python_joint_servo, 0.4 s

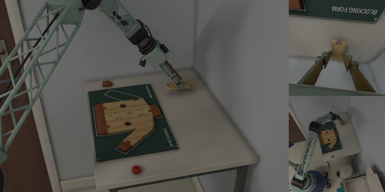R joints -54 57 76 -53 38 98, 791 756 68, 60 -2 -80, 5 100 1, 54. Torso joints 80. Base. Camera 359 -657 903, 15 83 -53, 98 -20 -3
arm.servo_j([-0.938, 0.995, 1.319, -0.933, 0.660, 1.706])
arm.gripper.move(0.054)
torso.move(0.080)
base.move(0.000, 0.000, 0.000)

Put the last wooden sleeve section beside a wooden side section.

arm.servo_j([-1.040, 0.967, 1.321, -0.850, 0.872, 1.885])
arm.gripper.move(0.043)
